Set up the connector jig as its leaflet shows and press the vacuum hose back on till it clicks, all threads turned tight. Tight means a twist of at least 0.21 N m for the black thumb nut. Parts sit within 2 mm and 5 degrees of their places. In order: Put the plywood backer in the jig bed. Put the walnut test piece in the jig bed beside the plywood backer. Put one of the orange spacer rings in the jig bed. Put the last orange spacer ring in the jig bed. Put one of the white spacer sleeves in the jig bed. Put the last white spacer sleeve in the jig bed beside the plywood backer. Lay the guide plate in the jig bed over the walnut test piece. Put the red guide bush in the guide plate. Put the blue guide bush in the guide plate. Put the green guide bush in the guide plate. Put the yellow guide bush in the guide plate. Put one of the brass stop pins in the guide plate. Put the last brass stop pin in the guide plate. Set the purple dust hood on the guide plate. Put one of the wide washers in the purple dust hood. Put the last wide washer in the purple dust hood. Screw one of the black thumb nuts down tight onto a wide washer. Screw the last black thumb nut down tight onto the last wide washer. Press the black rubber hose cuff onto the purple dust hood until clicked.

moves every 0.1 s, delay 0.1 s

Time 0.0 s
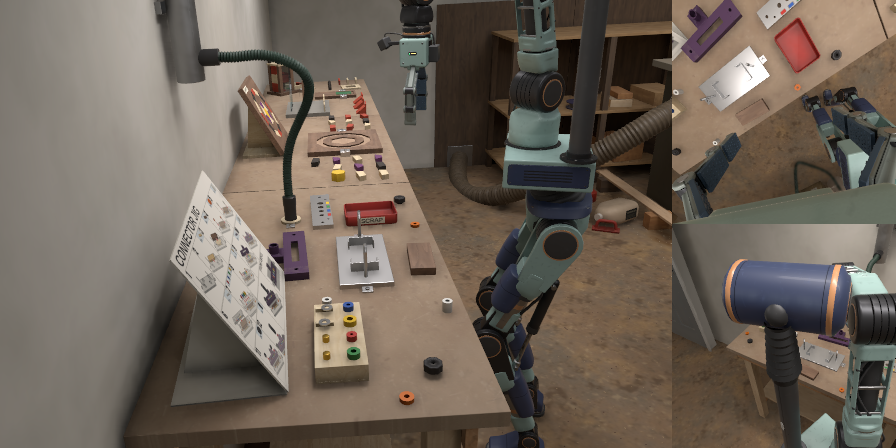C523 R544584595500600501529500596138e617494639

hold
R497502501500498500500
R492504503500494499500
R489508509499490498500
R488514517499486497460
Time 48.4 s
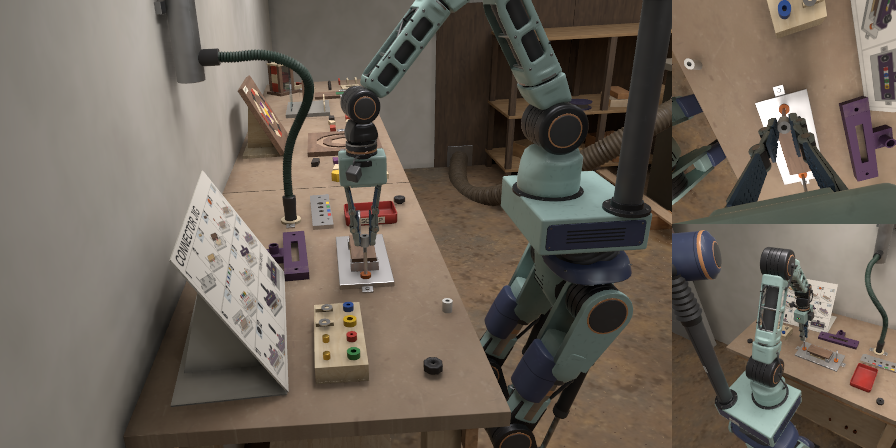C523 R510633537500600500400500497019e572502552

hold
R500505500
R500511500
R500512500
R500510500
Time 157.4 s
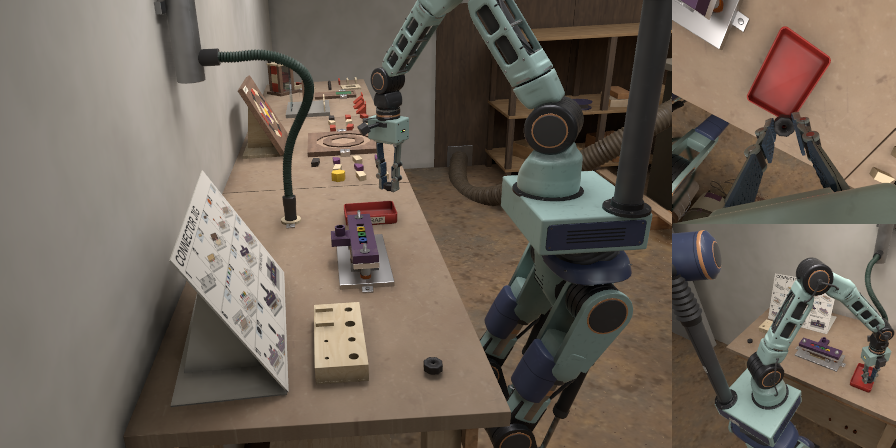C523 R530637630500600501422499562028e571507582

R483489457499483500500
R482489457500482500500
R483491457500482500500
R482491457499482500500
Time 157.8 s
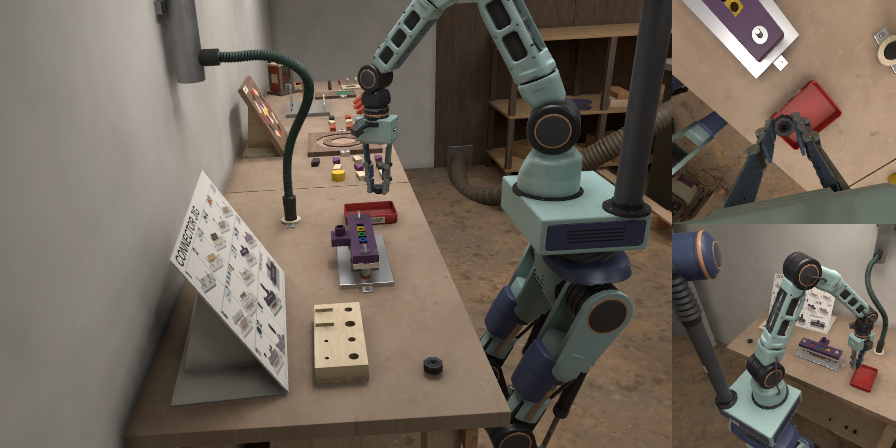C523 R521632612500600501408500539028e574503574

R482492458499482500500
R482493458499483500500
R484496461500484500500
R486499465500485500500
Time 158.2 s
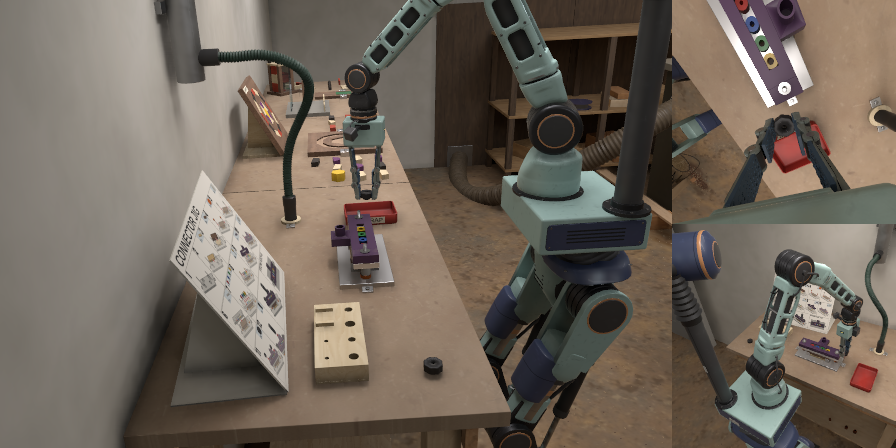C523 R513629594500600501401500514028e575502568

R490503475499489500500
R494506486499494501500
R497504494
hold
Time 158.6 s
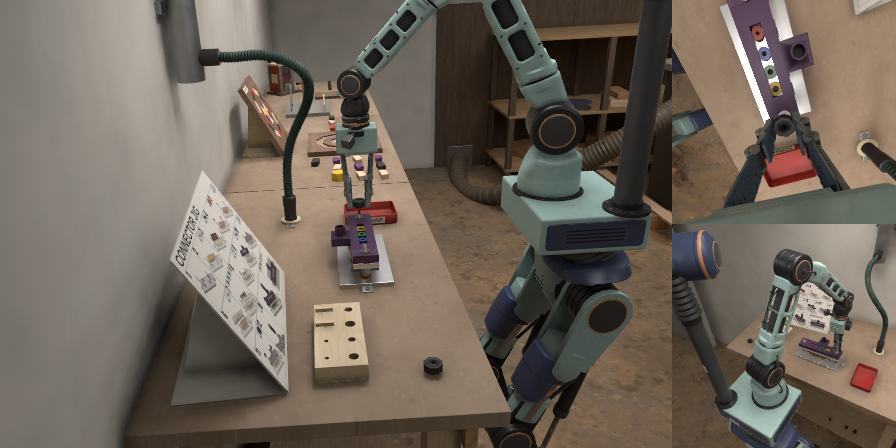C523 R509630584500600501400500499028e573503566

hold
hold
R500502501
R500503501
R500504501
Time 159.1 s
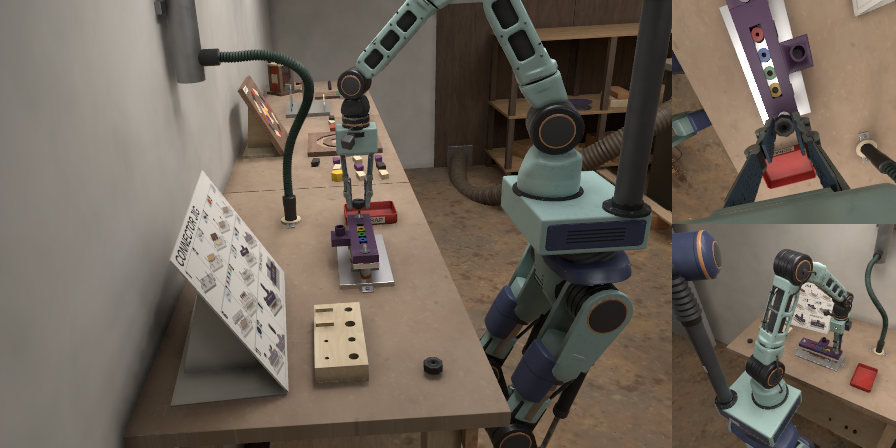C523 R509631584499600501400500499028e572503566

R501505500
R500505500
R500505500
hold
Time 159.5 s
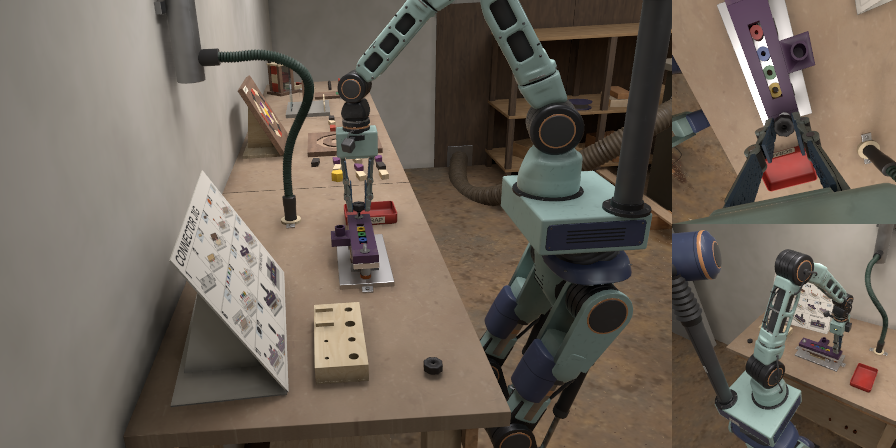C523 R509633584500600501400500499028e571503566

hold
hold
R500503500
R500507500
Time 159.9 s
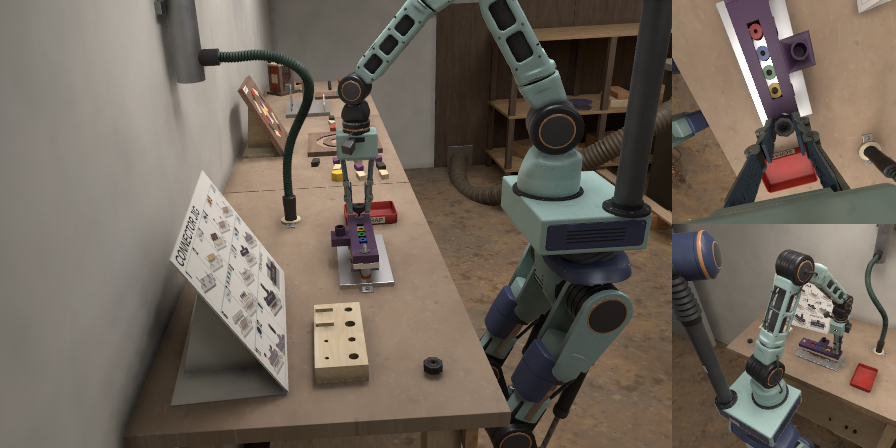C523 R509633584499600501400499499028e571504566

hold
R500502501
hold
hold
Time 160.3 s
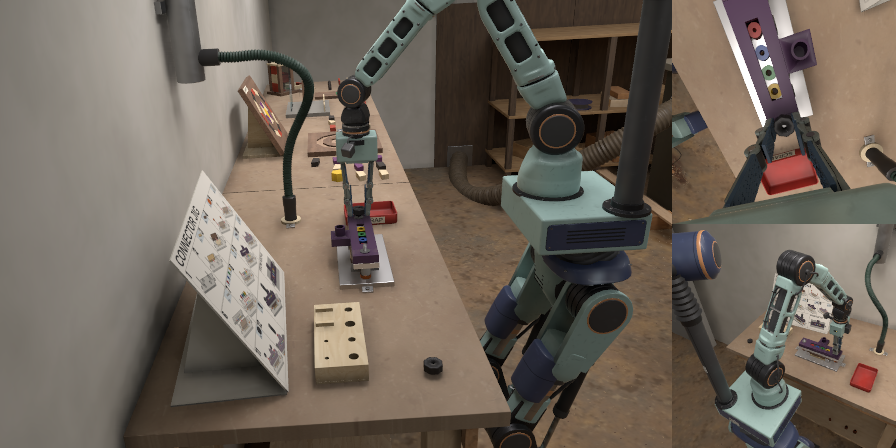C523 R509635584500600501400500499028e570504566

R500501501500522500500
R500501501499544500500
R500501501499551500500
R500501501500552500500e496502485
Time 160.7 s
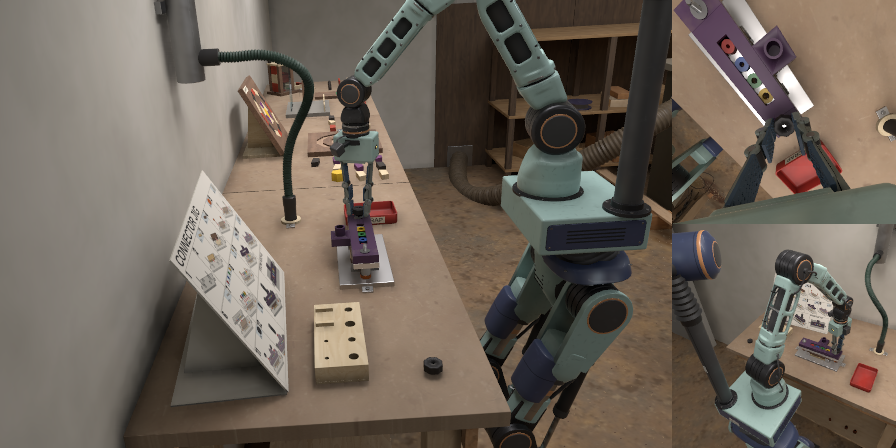C523 R508635584500600500408500540028e569504565

R500501501500552500500
R500501501500551500500
R501501501500552500500
R501501501500552500500
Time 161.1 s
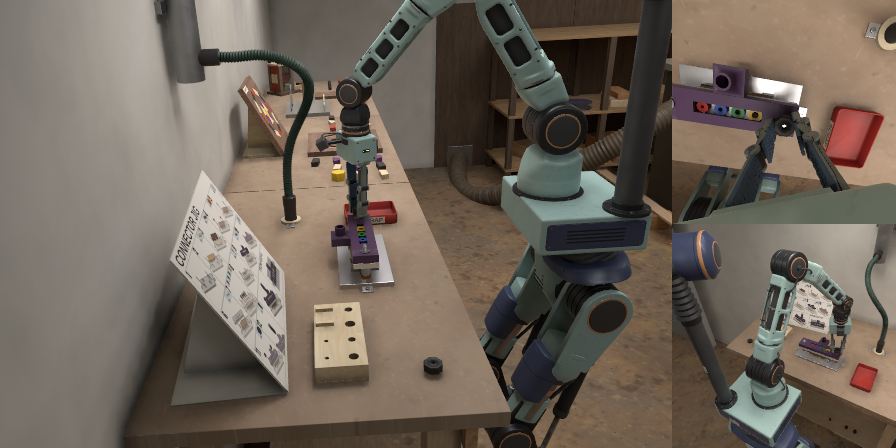C523 R508635584500600501463499593028e567505559

R501501501499552500500
R501501501499552500500
R501501501499551500500e495504484
R501501500499551500500
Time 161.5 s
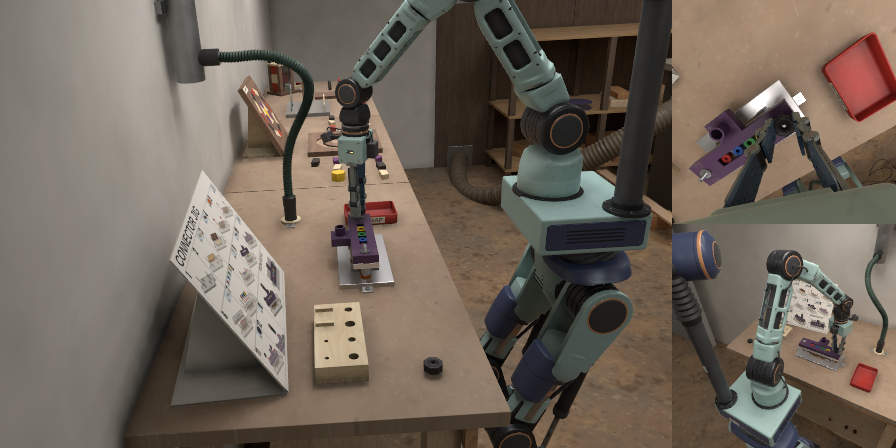C523 R508635585500600501540499592028e566506554

R501501500499552500500
R501501500499552500500
R501501500499552500500
R501501500499552500500
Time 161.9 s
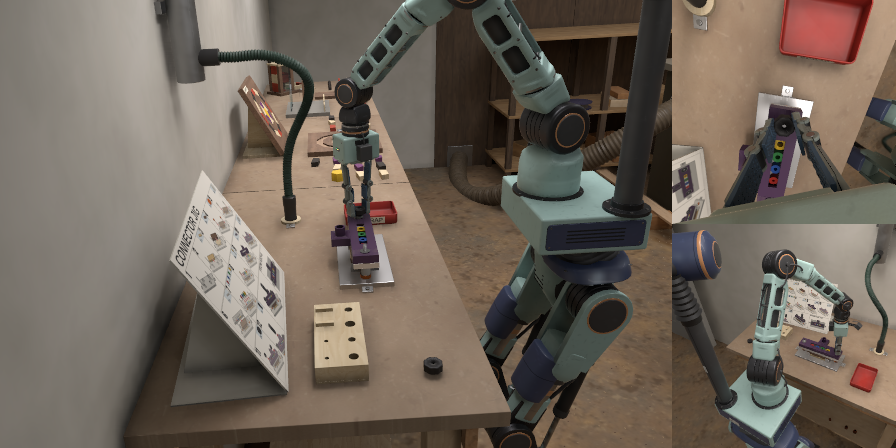C523 R509635585500600501593500537028e563508546

R501501500500552500500
R501501499500551500500
R501501499500552500500e494511479
R501501499500552500500
